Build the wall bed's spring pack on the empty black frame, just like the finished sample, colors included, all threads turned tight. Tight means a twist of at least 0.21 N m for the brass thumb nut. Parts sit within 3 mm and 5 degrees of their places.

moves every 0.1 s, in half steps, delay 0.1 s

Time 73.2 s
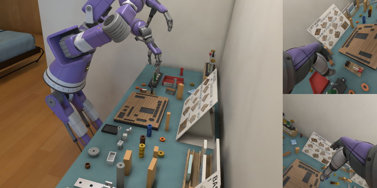C528 R523560549500600500596500473096t515488623i521606624m504606625r487607622e475552497 L526637610500600500425500567036t515479625i524428625m506427626r490460566e481593696

L492520370e615566402
L492520370500502498500e605558389
L492518370500504498500e590552377
L490520368e576546370
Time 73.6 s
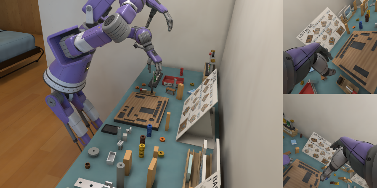C528 R523560549500600500596500473096t515488623i521606624m504606625r487607622e475553497 L525641586500600500426500567036t515479625i524428625m506427626r490460566e503606674

L490520368
L490520372500502500500
L490520372
L490520372500504498500e522516371
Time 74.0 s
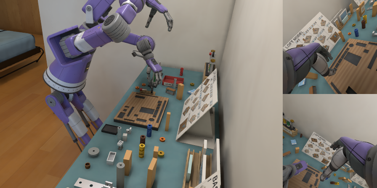C528 R523560549500600500596500473096t515488623i521606624m504606625r487607622e475552497 L523645558499600501427499569036t515479625i524428625m506427626r490460566e514613645

L492520372e512510376
L492520368e500508374
L492520370498502500500e490506378
L492520370e480500381
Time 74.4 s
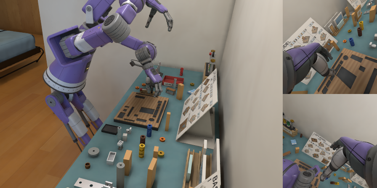C528 R523560549500600500596500473096t515488623i521606624m504606625r487607622e475552497 L522649531500600501428499570036t515479625i524428625m506427626r490460566e515614619

L492522370498504500500e472498381
L492520374e468482387
L492520386e473458399
L497514406498502498500e471454415
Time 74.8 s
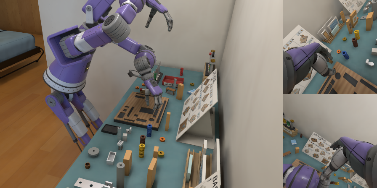C528 R523560549500600500596500473096t515488623i521606624m504606625r487607622e475553497 L520654505499600501430498571036t515479625i524428625m506427626r490460566e509610594

L500510436e474474443
L501506460
L501504482
hold
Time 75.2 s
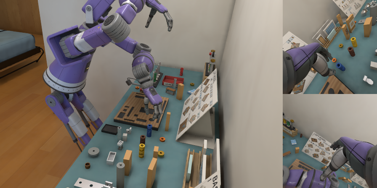C528 R523560549500600500596500473096t515488623i521606624m504606625r487607622e475553497 L519655492500600501430499572036t515479625i524428625m506427626r490460566e505606585

hold
hold
hold
hold
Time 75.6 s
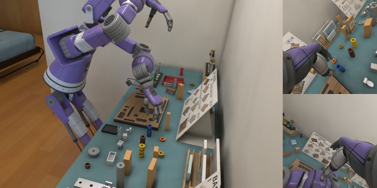C528 R523560549500600500596500473096t515488623i521606624m504606625r487607622e475553497 L520655492500600500430500572036t515479625i524428625m506427626r490460566e505607585

hold
L500510498
L498520494
L496534490
L494544490
L496550494
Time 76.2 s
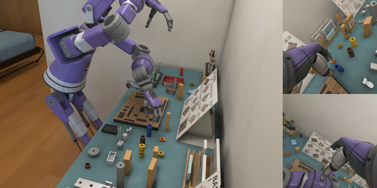C528 R523560549500600500596500473096t515488623i521606624m504606625r487607622e475553497 L519662490500600501430499571036t515479625i524428625m506427626r490460566e502610584

L498548496
L500542498
L500538500
L500530500
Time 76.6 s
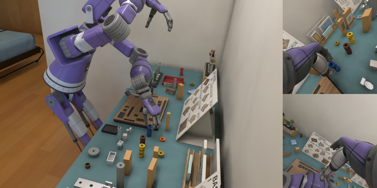C528 R523560549500600500596500473096t515488623i521606624m504606625r487607622e475553497 L519670490500600501430499572036t515479625i524428625m506427626r490460566e500614583

L500518500
L500508500
hold
L500500500
